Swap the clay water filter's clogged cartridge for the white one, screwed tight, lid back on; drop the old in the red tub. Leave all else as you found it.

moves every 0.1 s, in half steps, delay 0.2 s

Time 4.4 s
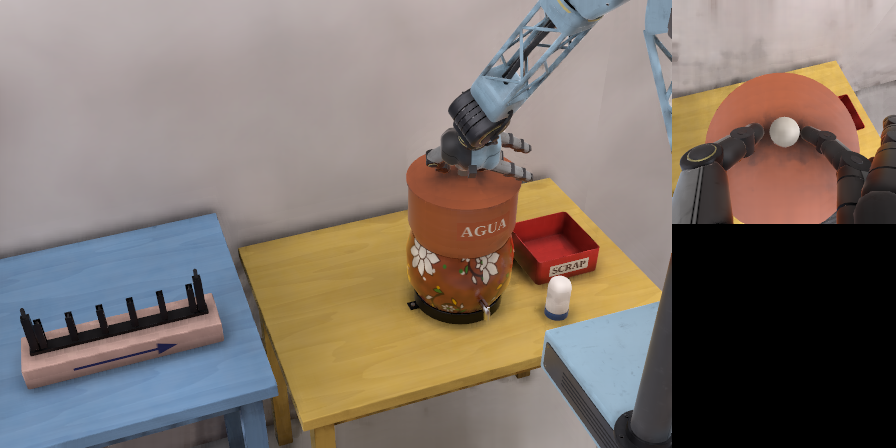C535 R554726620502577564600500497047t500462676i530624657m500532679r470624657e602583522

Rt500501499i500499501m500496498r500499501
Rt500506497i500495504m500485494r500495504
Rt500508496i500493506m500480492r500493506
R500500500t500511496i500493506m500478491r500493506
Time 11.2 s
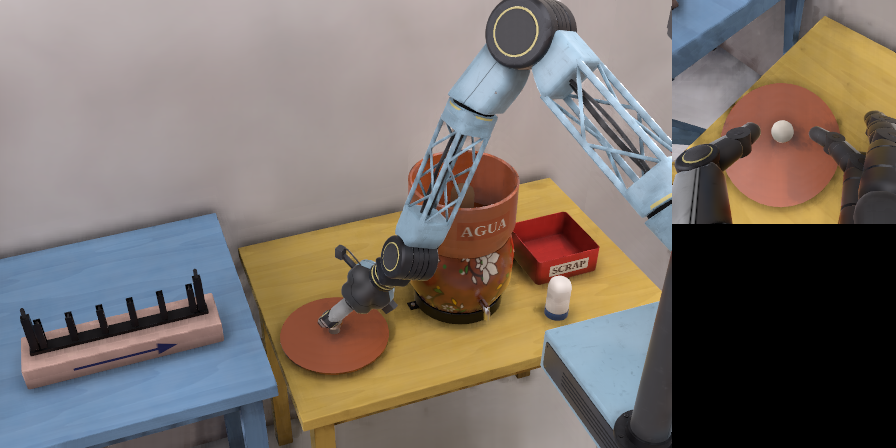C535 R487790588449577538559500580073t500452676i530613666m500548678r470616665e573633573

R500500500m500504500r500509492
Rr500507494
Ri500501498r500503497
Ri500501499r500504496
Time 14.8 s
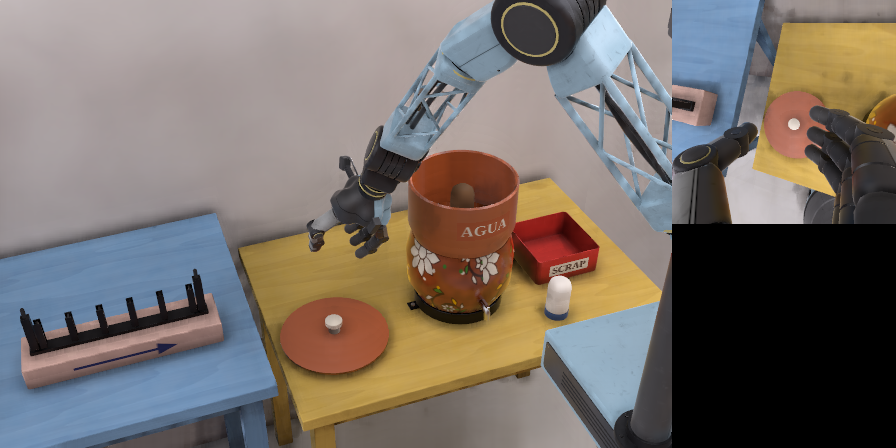C535 R489748588462588528587524543067t500452676i530542678m500542678r470542678e563599511

R504464502492512499500e498494466
R508444503488520499500e503490454
R514430507484524499500
R523422512480532497500
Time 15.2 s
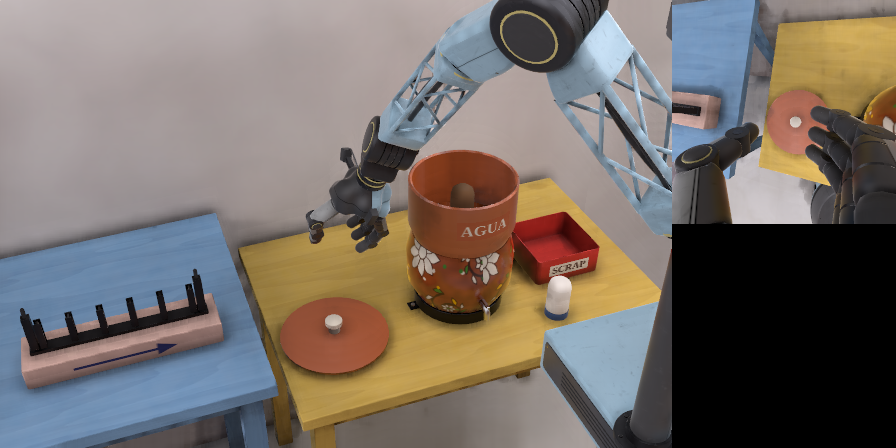C535 R490740589464590526590526534067t500454676i530543678m500544678r470543678e562597503

R539414521476540494500
R558418530474546494500
R577432542475548492500
R589456549477546490500
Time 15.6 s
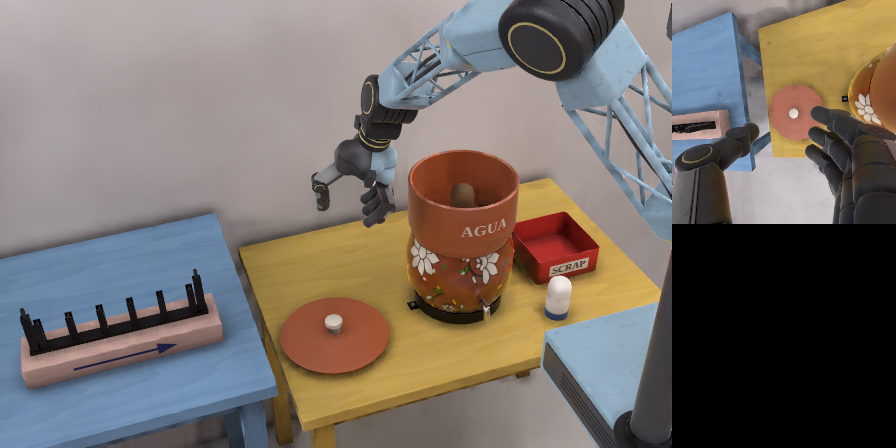C535 R496726592471593521596527509066t500454676i530543678m500544678r470543678e563596495

R595474551479540490500
R601490549481538491500e488512529
R603496552485536491500e484514533
R601500551487534491500e483516537
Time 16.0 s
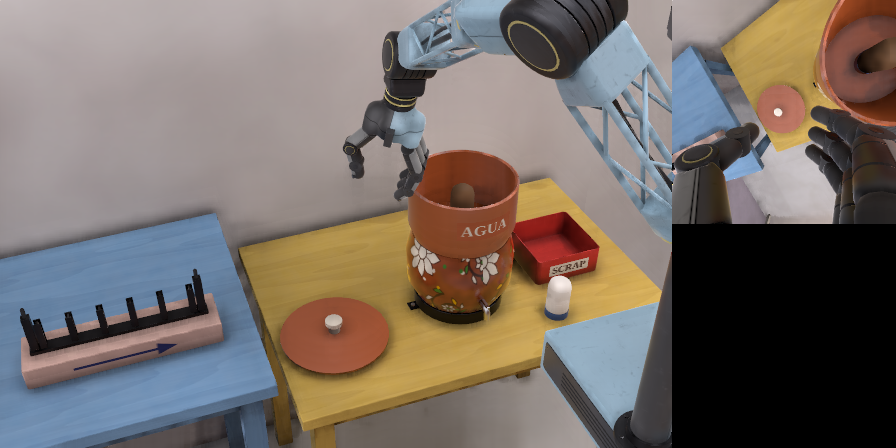C535 R517717603483598512594520472066t500454676i530543678m500544678r470543678e563596498

R601502551487534489500
R603502552487536489500
R599504549487536489500
R591514547489536489500
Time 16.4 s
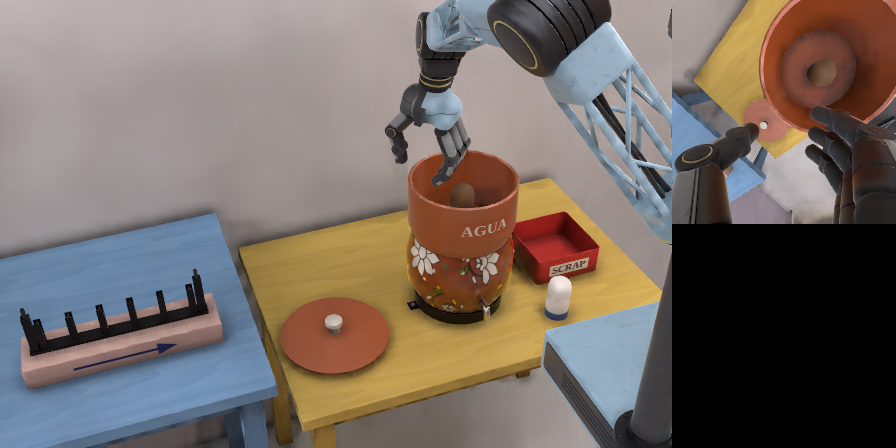C535 R537717613492600506585510448066t500454676i530543678m500544678r470543678e560599506

R577528542491536489500
R552542526495534492500
R529548512498528496500
R510536505500516498500
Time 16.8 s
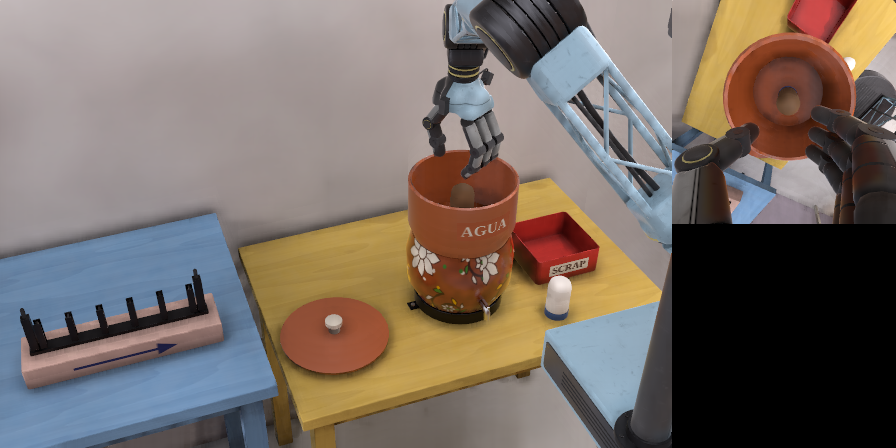C535 R553723621499600500569500428066t500454676i530543678m500544678r470543678e555606516

R504516502
R500502500500502500500
hold
hold
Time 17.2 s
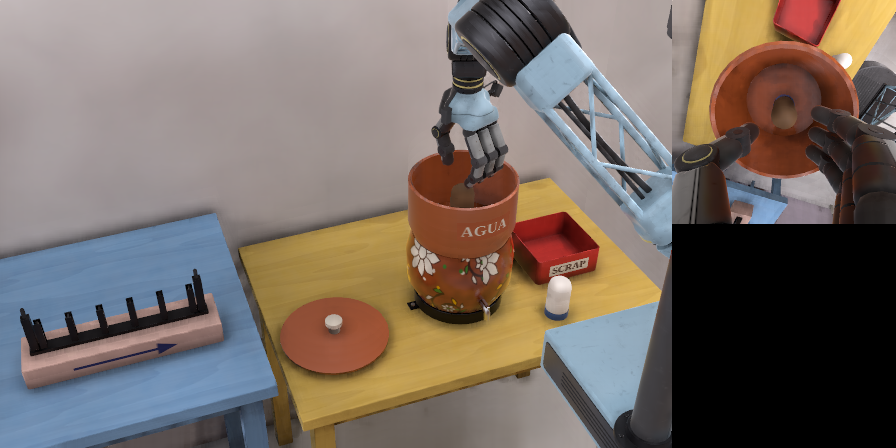C535 R555727622500600500563500423066t500454676i530543678m500544678r470543678e553609518

R500518500e490510501
R500544500e483520511
R500564500e481526519
R500568500e482526521
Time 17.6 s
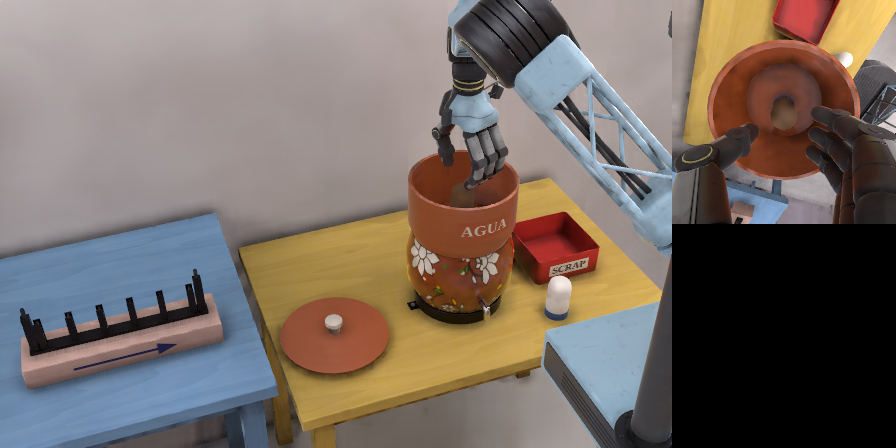C535 R555730622500600500563500422066t500454676i530543678m500544678r470543678e552609518

R502560500e485524519
R500550500e489520515
R500532500e491512509
Re496504502
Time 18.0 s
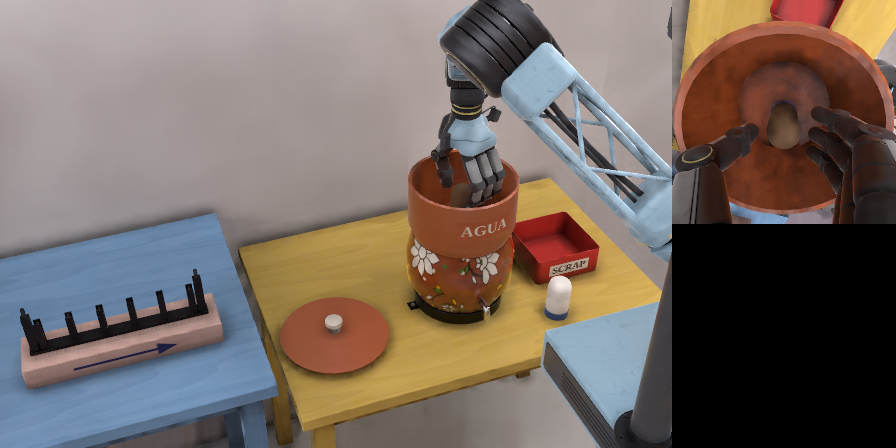C535 R555743622500600499563499422066t500454676i530543678m500544678r470543678e548615522

hold
hold
Rt500503500i500497500m500497500r500495500
Rt500513501i500494502m500494502r500495502
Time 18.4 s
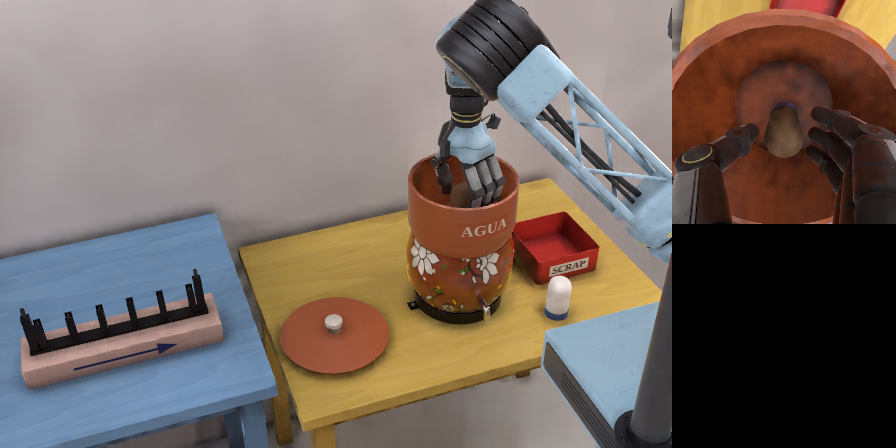C535 R555746622500600500563500422066t500454676i530543678m500544678r470543678e547617523

Ri500491500r500491500
Rt500513501i500491500m500494502r500491500
Rt500513500i500489499m500492501r500490499
Rt500514499i500490499m500491500r500491499
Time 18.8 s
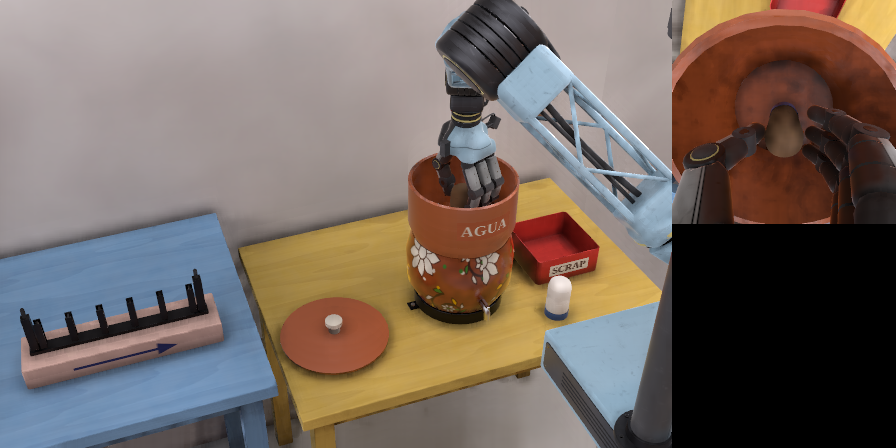C535 R554746622500600500563500422051t500465677i530536679m500538680r470535678e547617523

Rt500515499i500491499m500491499r500491499
Rt500515498i500491499m500489499r500491499
R504502496500500500500i500491499r500491499
R504502496i500491499r500491499
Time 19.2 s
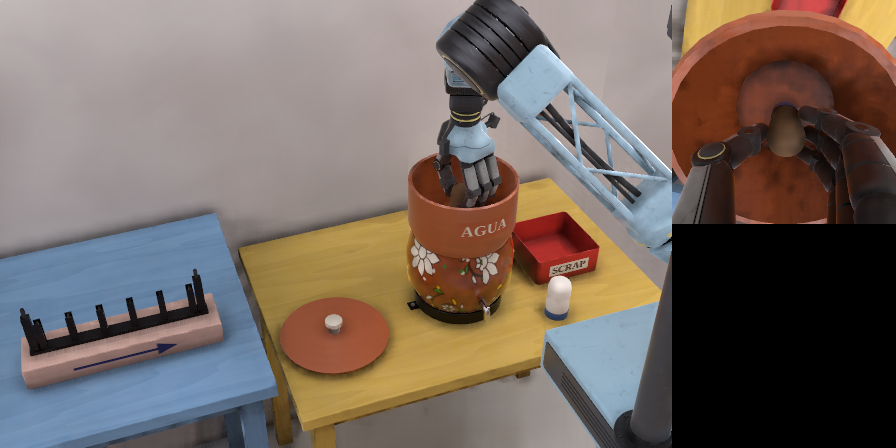C535 R554745622500600500563500422045t500468679i530525678m500536681r470525678e547617523

Ri500491498r500491499
Ri500491498r500491499
R504502496500494500500t500508497i500502501m500491497r500501501
R502502496500460500500r500499501
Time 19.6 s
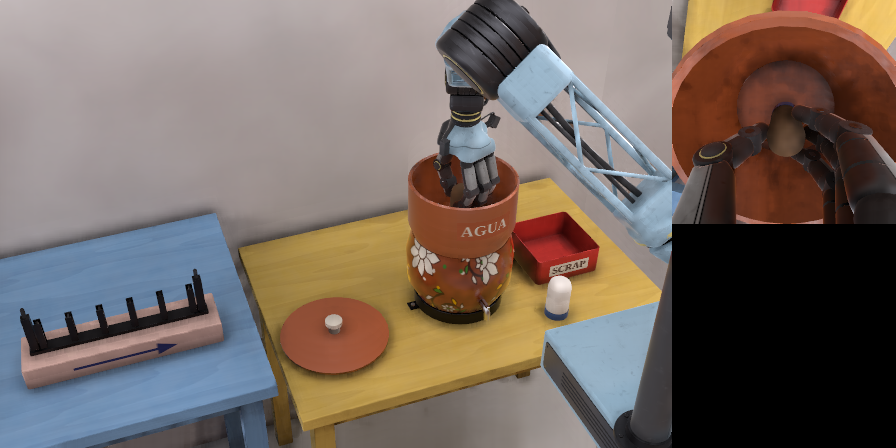C535 R554745622500600500563500422045t500468679i530518677m500536681r470517677e548616523

R502502498498424500500t500509497r500497501
R502502498498406498500t500508497m500493497
R502500498500400500500t500510497i500499500r500500499e539472517
R502502498500398500500t500518494i500494498m500488497r500496498
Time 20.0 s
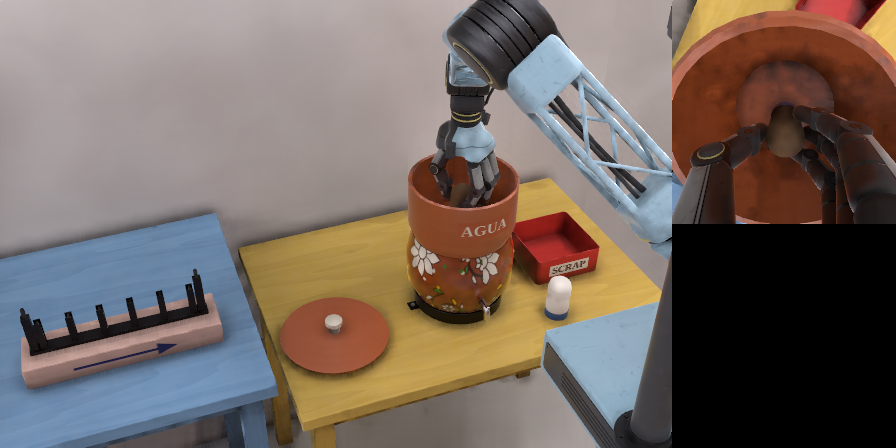C535 R554746622500600500589500455045t500467678i530520678m500535680r470516678e553612526

R502502498500396500500t500526491i500490497m500484496r500492496
R502500498500396500500t500530489i500489496m500482495r500489496
R504500498500396500500i500492497m500481495
R504500500500396500500t500528490r500489496
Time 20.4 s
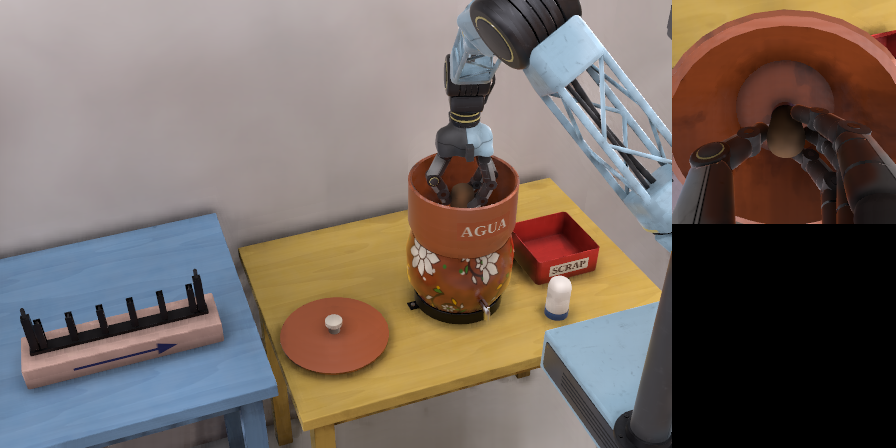C535 R554746621500600500597500526044t500469677i530516677m500535679r470516677e562607530

R504500500500396500500i500494498
R506500500500396502500
R506500500500396502500e543482521
R506500502500398500500
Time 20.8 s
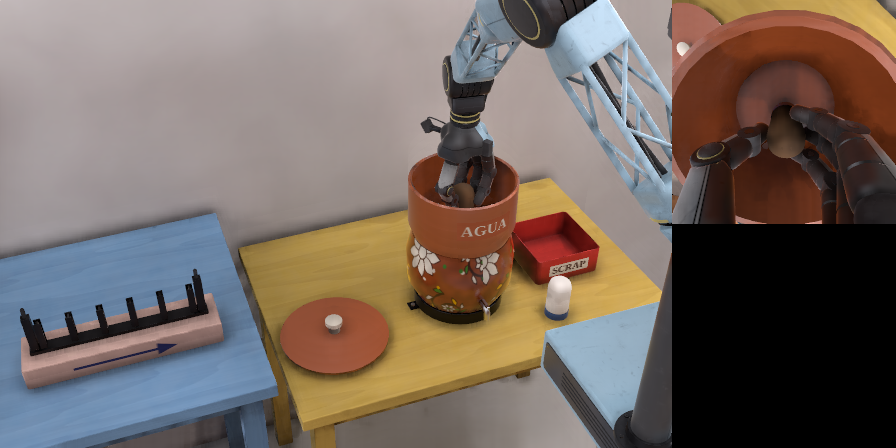C535 R554746621500600500554500584043t500469677i530516677m500535679r470516677e571602535

R504500502500398500500
R506500502500396500500
R506500502500396502500
R504500502498396500500
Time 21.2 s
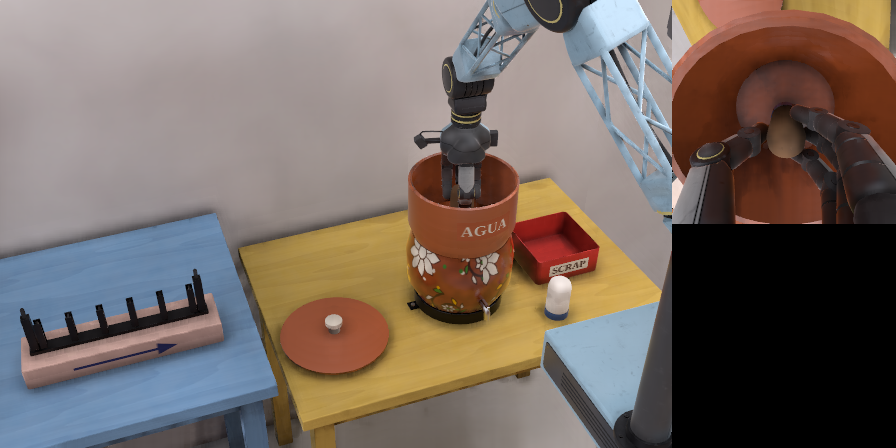C535 R554746621500600500484500599043t500469677i530516677m500535679r470516677e579599538

R504500504498396500500
R504500504498398500500
R504500504500398502500
R504500504500398500500e535498521
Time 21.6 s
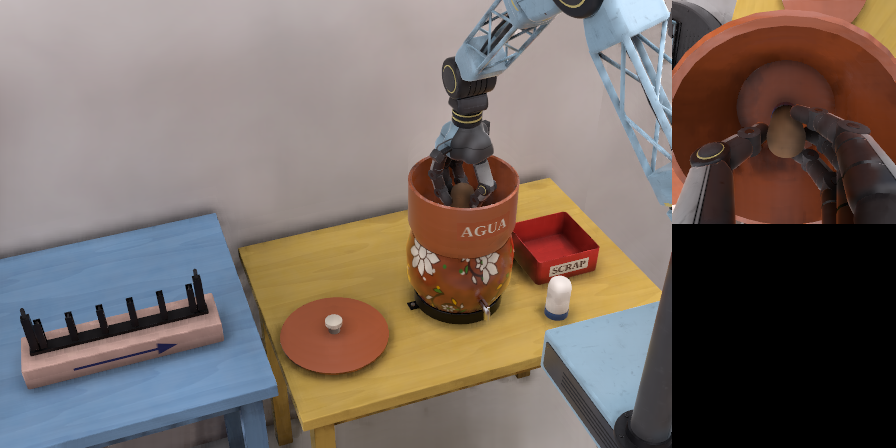C535 R555745621500600500422500562044t500469677i530516677m500535679r470516677e588597543

R502500504500396500500
R502500504498396500500
R502500504498396500500
R500502502498398500500m500480495r500488495
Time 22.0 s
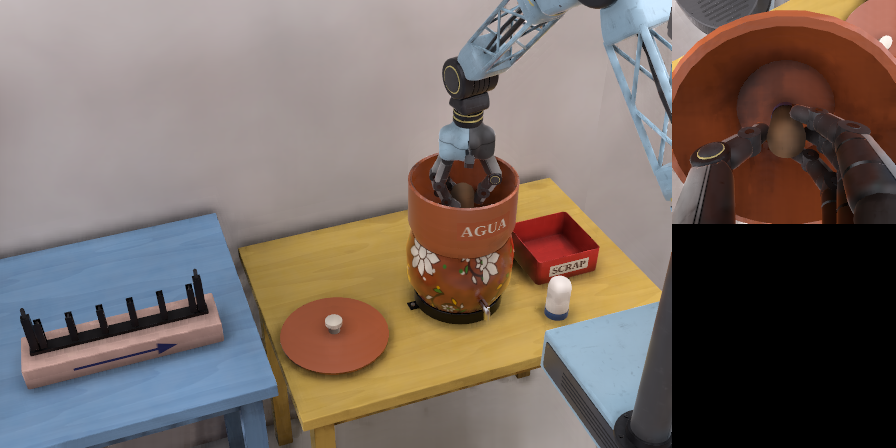C535 R555745622500600501400500503043t500469677i530516677m500536679r470516677e594597546

R500502502500398500500e529504520
R500502502500398500500
R500502500500398500500
R500502500500398500500
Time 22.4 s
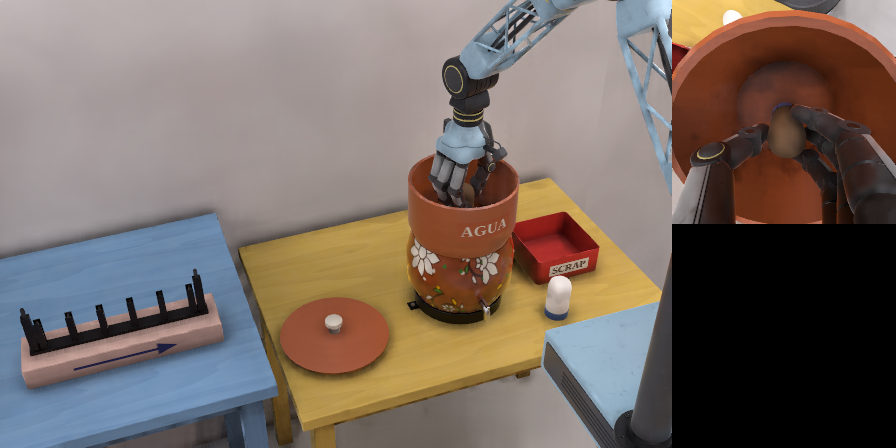C535 R555745622500600500430500428043t500469677i530517677m500536679r470516677e603597552

R500502500500398500500
R500502500500398498500
R500502498500398498500
R502502498500398500500
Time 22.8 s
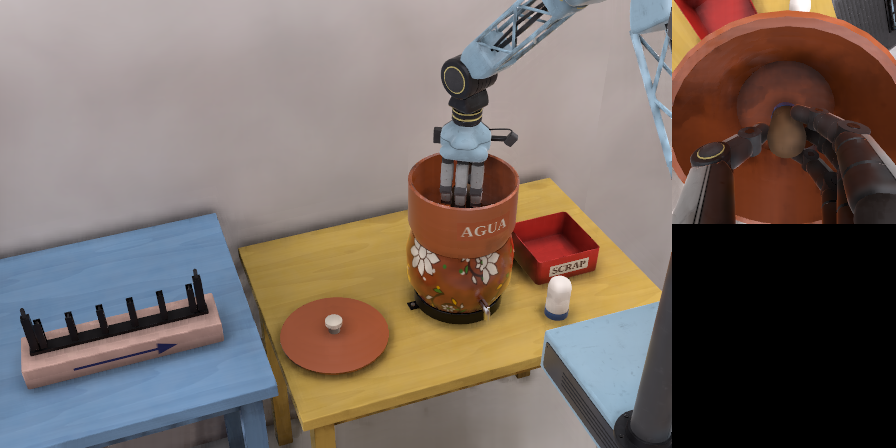C535 R554745623500600500496500400043t500469677i530517677m500536679r470516677e610598557

R502502498498410500500e531508518
R504502498498446500500
R504502498
hold
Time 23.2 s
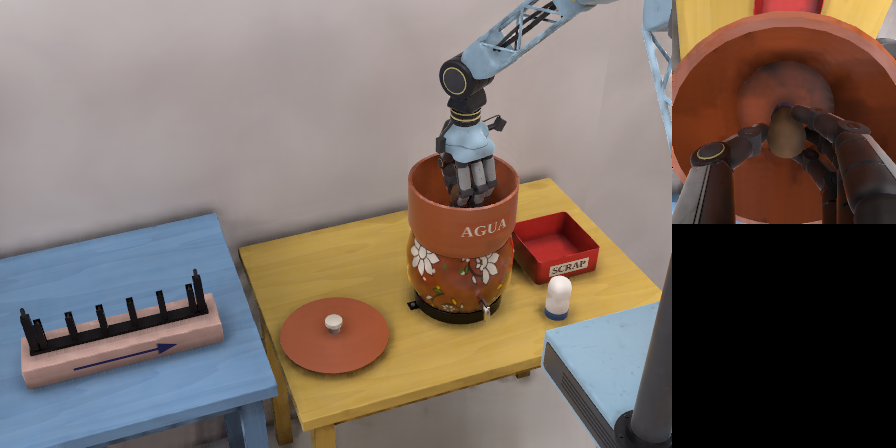C535 R554745622500600500551500414043t500469677i530516677m500536679r470516677e616600560

hold
R500500500500500500500
hold
hold
R502500500
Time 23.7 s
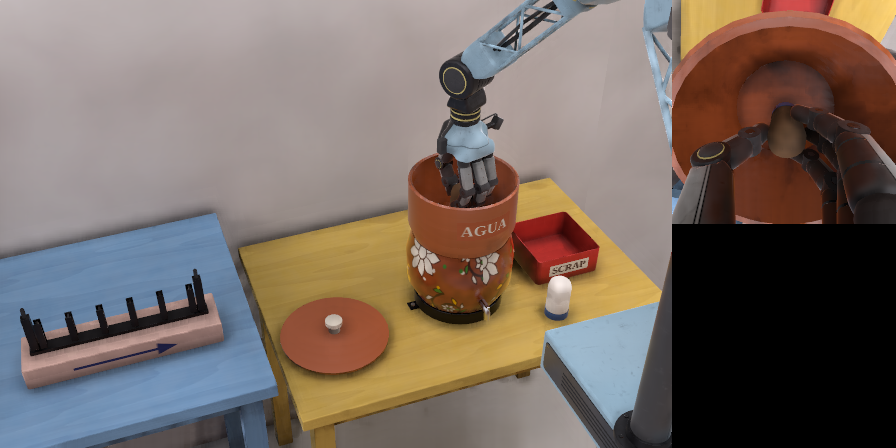C535 R554745622500600500555500416043t500469677i530517677m500536679r470516677e616600561

Rt500520493i500495498m500485496r500490496
R504500500500502500500t500507498i500498499m500495499r500497499
R506502498t500499500i500501500m500501500r500501500e510502505
R506502498500504500500e516504507
Ri500501500m500501500r500501500e513504509
Rt500500499i500502500m500501500r500502500
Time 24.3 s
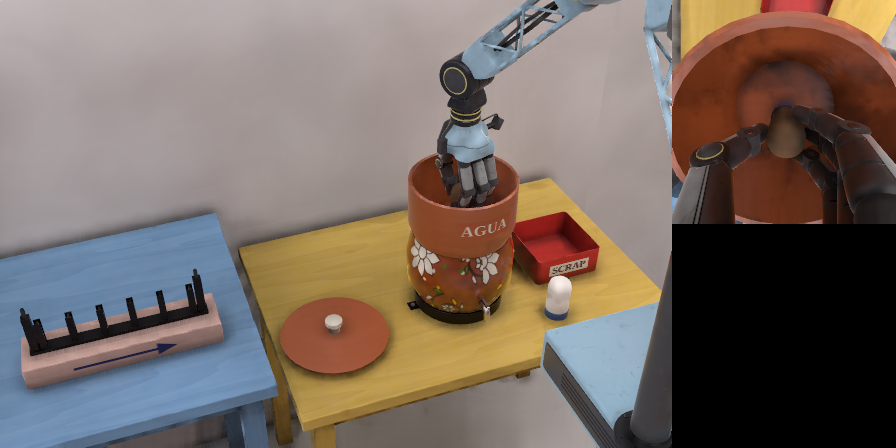C535 R554745622500600500553500415047t500467677i530517677m500537679r470517677e618600562

R504502500500508498500t500498499i500505500m500503500r500504500
R504502500500542498500t500495499i500512500m500506499r500511500
R502500498500580500500t500492499i500516501m500508499r500521501
R500500498502600500500t500490499i500519501m500509499r500524500
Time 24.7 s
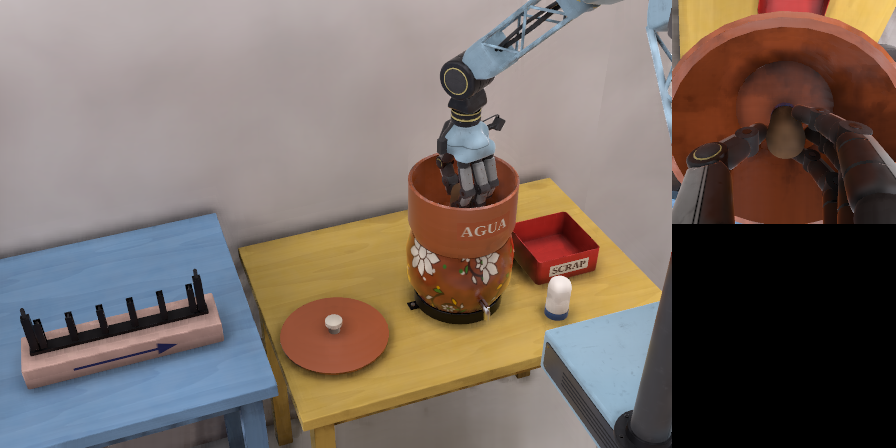C535 R554745622500600500543500410052t500465677i530521677m500540679r470521677e617600562

R498500498502602500500t500494500m500505500r500516501
R498500498500602500500t500498500m500502500r500505501
R500498500500602500500t500501500i500503500m500499500r500499500
R500498500500602498500m500498500
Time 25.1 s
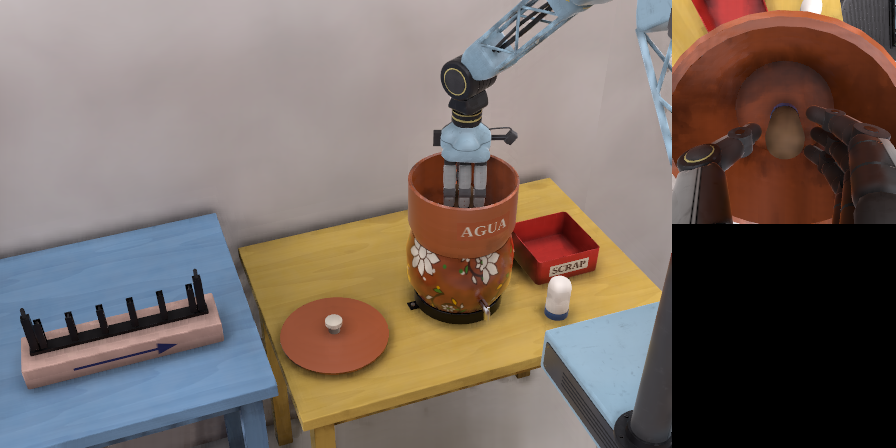C535 R554746622500600500472500404067t500457676i530539678m500547678r470542678e610598557

R498498500500602498500m500497500
R498500500500602500500m500496500
R500500500500602500500
R502500498500600500500m500496500e460498475
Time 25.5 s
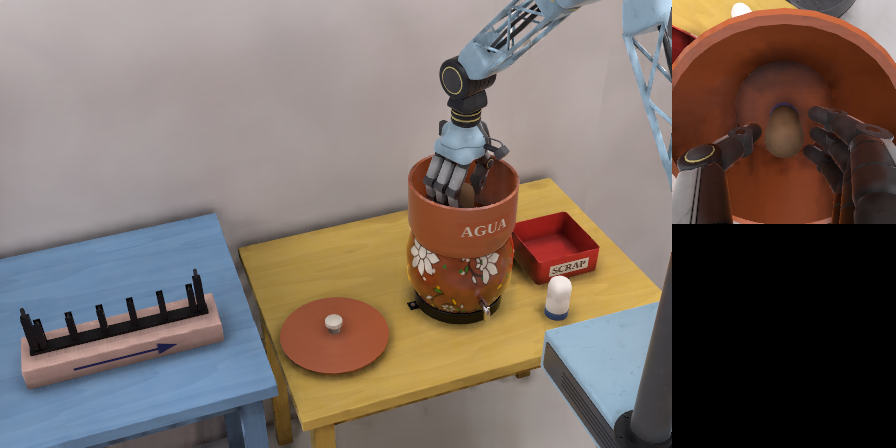C535 R554745622500600500415500448064t500458676i530540678m500545678r470540678e603597553

R500500500500600498500
R498500498502602498500m500497500
R500500500502602500500
R500500500500602500500
